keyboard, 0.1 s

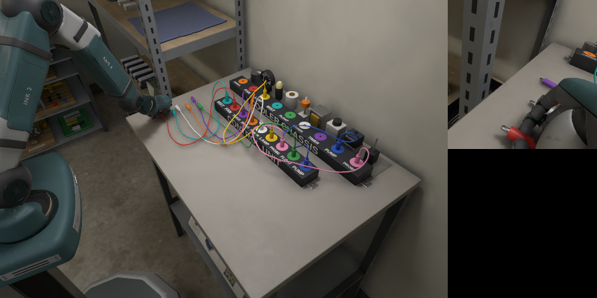R -288 684 919, -24 90 36, 78 -4 63, 0, tips 17 36 105, 19 56 107, 7 44 64. Base. Camera 1537, -5 69 72, 100 8 0

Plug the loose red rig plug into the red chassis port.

> d1 r12 k1 q3 l3 thumb -1 -4 3 index -1 3 3 middle 0 0 -2
